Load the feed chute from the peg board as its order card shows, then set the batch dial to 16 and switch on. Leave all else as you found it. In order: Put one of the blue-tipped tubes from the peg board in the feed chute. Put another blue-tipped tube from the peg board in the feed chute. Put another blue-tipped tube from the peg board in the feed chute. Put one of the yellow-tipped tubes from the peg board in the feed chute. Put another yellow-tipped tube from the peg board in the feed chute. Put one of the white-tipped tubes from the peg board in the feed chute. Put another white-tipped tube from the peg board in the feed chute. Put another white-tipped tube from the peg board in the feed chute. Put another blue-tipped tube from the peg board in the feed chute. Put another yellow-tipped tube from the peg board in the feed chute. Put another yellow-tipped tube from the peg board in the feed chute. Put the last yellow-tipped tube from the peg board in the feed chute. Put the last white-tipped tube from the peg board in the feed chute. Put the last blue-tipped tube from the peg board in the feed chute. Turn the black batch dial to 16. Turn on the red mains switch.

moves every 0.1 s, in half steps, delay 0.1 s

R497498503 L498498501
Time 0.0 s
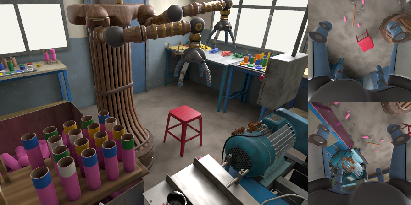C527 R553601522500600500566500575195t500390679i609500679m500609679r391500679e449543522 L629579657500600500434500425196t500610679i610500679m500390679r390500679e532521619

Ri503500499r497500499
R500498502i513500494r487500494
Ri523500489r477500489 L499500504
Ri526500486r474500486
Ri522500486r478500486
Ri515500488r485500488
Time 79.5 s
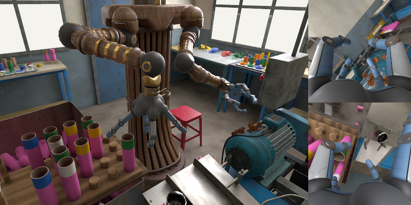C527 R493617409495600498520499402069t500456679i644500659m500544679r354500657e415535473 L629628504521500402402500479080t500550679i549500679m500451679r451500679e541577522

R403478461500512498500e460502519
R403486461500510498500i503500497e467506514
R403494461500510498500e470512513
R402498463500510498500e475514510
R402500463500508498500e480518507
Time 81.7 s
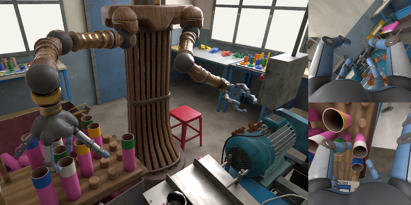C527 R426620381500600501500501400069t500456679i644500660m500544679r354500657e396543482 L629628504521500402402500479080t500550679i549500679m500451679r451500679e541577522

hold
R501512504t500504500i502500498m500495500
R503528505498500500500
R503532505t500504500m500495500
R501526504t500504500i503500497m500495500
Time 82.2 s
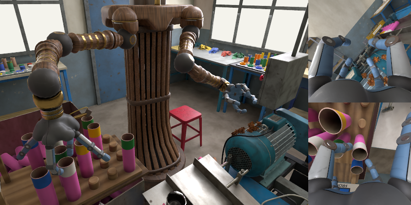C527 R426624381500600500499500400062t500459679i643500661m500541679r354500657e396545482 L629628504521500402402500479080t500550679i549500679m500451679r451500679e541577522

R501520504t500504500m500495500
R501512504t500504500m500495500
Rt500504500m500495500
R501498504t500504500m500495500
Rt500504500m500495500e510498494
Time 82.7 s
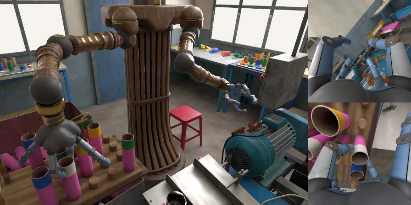C527 R426628381500600500500500400050t500465679i642500661m500534679r354500657e395548482 L629628504521500402402500479080t500550679i549500679m500451679r451500679e541577522

R501492502t500502499m500496498r501500501
R501468502t500504498i501500499m500492496r504500504
R505442503t500507496i496500503m500488494r508500506
R520418495499498504500t500508496i493500506r508500506
R539414483498494508500t500509497i493500506r508500506e554458475
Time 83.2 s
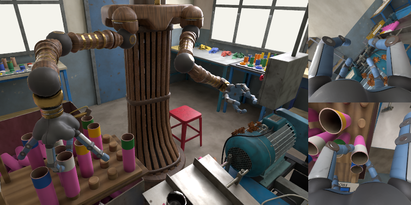C527 R427620381500600500500500400047t500466678i638500665m500532678r360500662e396545482 L629628504521500402402500479080t500550679i549500679m500451679r451500679e541577522

R570440470497490512500t500508497i495500504r508500506e583466459
R593474466494486517500i495500503r508500505
R606502480493484519500r508500505
R608514505493484519500i498500501r508500505
R604520529493486519500i495500503r508500505e548494483
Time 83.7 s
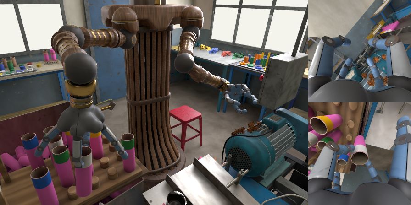C527 R449611374487599495512497401046t500466678i629500670m500532678r371500670e413537474 L629629504521500402402500479080t500550679i549500679m500451679r451500679e541577522

R600522544492486516500i493500504r509500505e541488486
R598524554494486515500r509500504e541496486
R597528556494486515500e545500485
R595528557494488515500i496500502r504500502e550502484
R594528559497488514500e556504483
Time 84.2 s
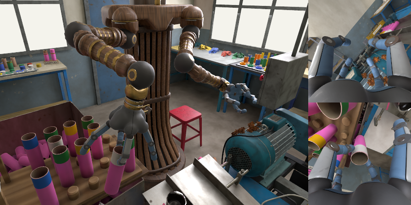C527 R475618385472595486525493404046t500466678i623500674m500532678r383500676e422534471 L629628504521500402402500479080t500550679i549500679m500451679r451500679e541577522

R594528561497488514500e562506483
R592528561495488513500i497500501e567512482
R592528561497486514500e572514483
R592528559497486514500e583516484
R594528559496488515500i497500501e592518486
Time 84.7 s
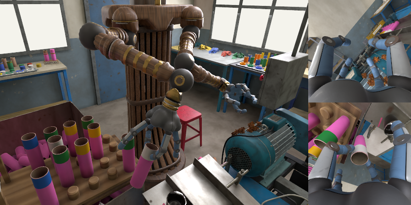C527 R500627401462590478538493408046t500466678i618500676m500532678r384500677e438534467 L629628504521500402402500479080t500550679i549500679m500451679r451500679e541577522

R594528561496488515500e591522490
R592528561495488513500e595524493
R590528560495488513500e602526497
R592528561496488515500e607532503
R592528561494488515500e612534508
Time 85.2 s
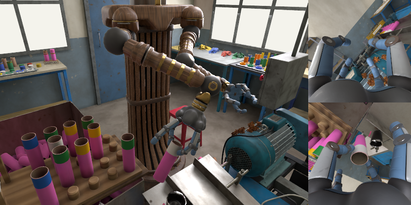C527 R526635416453582469549495413046t500466678i616500677m500532678r384500677e462538465 L629628504521500402402500479080t500550679i549500679m500451679r451500679e541577522

R592530559494488515500e610534516
R588528558495488513500e604534520
R574524550495488511500e590534521
R555516537496492507500e567524519
R528508522499496504500e538516512
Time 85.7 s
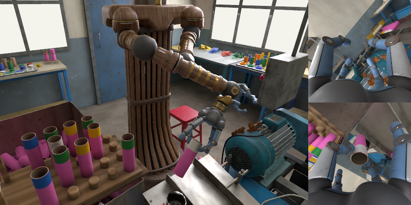C527 R548643430446574460559498419046t500466678i616500677m500532678r384500677e490546469 L629628504521500402402500479080t500550679i549500679m500451679r451500679e540577522

hold
hold
R498498501
hold
hold
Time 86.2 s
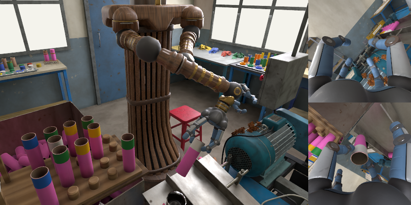C527 R550643431446574459559499420046t500466678i616500677m500532678r384500677e494548470 L629628504521500402402500479080t500550679i549500679m500451679r451500679e541577522

hold
hold
hold
R498520508495500505500
R501544513494500509500
R506560518497500503500
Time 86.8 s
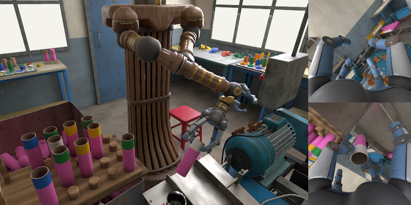C527 R550645431445572458559499420046t500466678i615500677m500532678r384500677e495549470 L629628504521500402402500479080t500550679i549500679m500451679r451500679e541577522

R508564518503500495500e509540504
R507566514513500483500
R508564508519498474500
R503564503522498471500
R500562500522498469500e440536483
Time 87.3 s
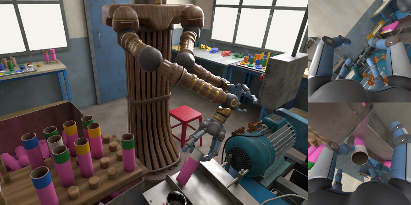C527 R553663435452580463559499419046t500466678i615500677m500532678r384500677e494560470 L629628504521500402402500479080t500550679i549500679m500451679r451500679e541576522

R499558498523500467500e436534484
R498554500523500467500
R498546500520500472500
R500540500516498477500
R502528500510498484500
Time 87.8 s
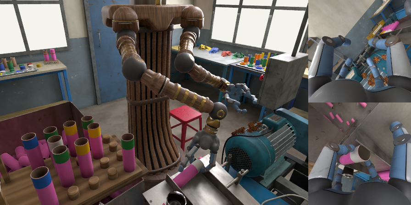C527 R554680435476595481559499419046t500466678i615500677m500532678r384500677e477569466 L629628504521500402402500479080t500550679i549500679m500451679r451500679e541577522

R503518505507500489500
R501506504
hold
hold
hold
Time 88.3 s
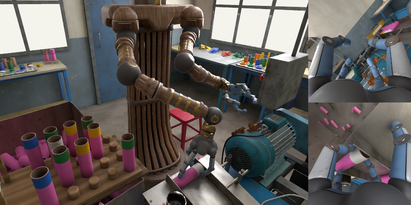C527 R554684435484598486559499420046t500466678i615500677m500532678r384501677e472574466 L629628504521500402402500479080t500550679i549500679m500451679r451500679e541577522

R501502502t500506497m500493497
Rt500502499m500497499
R500502502t500499500m500501500r501500500
R500500502t500499500m500501500r501500500
R499480504t500498500m500502500
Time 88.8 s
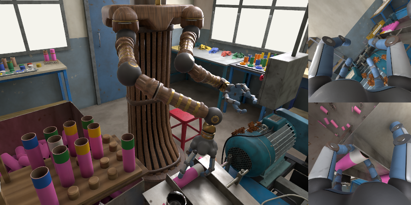C527 R554685435483598486560499420049t500465679i615500677m500534679r383501676e473574466 L629628504521500402402500479080t500550679i549500679m500451679r451500679e541577522

R500452502t500498500m500502500e495472495
R494422499500502498500t500494500i506500497m500506500r495500498e484454492
R486404497500506498500t500492500i516500491m500509500r486500493e475450492
R469402490503516497500i517500491m500508500r478500488e461452492
R454408480503524497500i517500490m500506500r480499488e452454494
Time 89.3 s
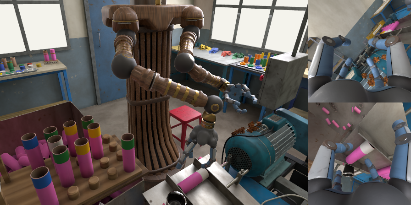C527 R552667434485598487557498418063t500458679i625500672m500540679r375501673e468564464 L629628504521500402402500479080t500550679i549500679m500451679r451500679e541577522

R441416472501530494500i514500490r485499489e441460495
R437418472501532494500i512500490e436462498 Le498500500
R435418473501532494500i509500493r495500496e440464501
R437416472501532494500r495500496e439464505
R437418473501532494500r495500496e445466506
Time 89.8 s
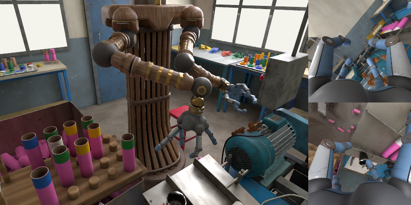C527 R536644427488599492531496405069t500456679i645500658m500545679r357500661e449551464 L629628504521500402402500479080t500550679i549500679m500451679r451500679e540577522

R437420473503530495500e450466508
R433424471503530497500
R428428467501530496500
R422436466501526494500i500500499e445478515
R418444465501524496500e446478517
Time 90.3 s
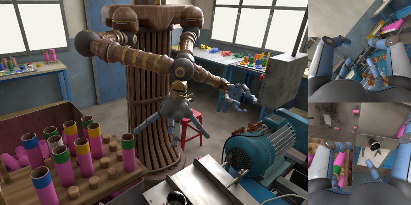C527 R517624418492600497502497400069t500456679i646500658m500545679r354500658e432541467 L629628504521500402402500479080t500550679i549500679m500451679r451500679e541577522

R412454463501522496500i501500499e448484518
R411464461501520496500i505500496e450492518
R407474460500518498500i505500496e454498517
R407482460500516498500i503500497e459500516
R405490459500512498500e463502515
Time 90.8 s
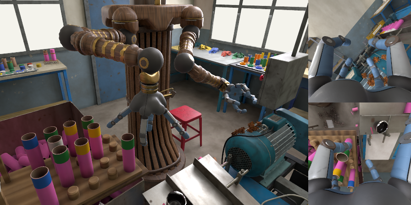C527 R492614407495600499483498402069t500456679i646500657m500545679r354500657e415537473 L629628504521500402402500479080t500550679i549500679m500451679r451500679e541577522

R403496459500510500500e465508516
R405498459498510500500i503500497e473512510
R405498459498510500500e475512510
R405500459500510500500e482514508
R405500459500508500500e486512507
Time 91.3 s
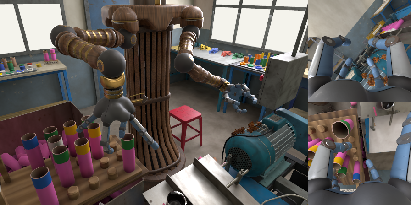C527 R465613394497600500473499404069t500456679i643500660m500545679r354500657e404538478 L629628504521500402402500479080t500550679i549500679m500451679r451500679e541577522

R405500459498508500500e489514503
R405498459498510500500e494516500
R405498459500510498500e503516497
R405498459498510500500e508514492
R405500459498510500500e515514489
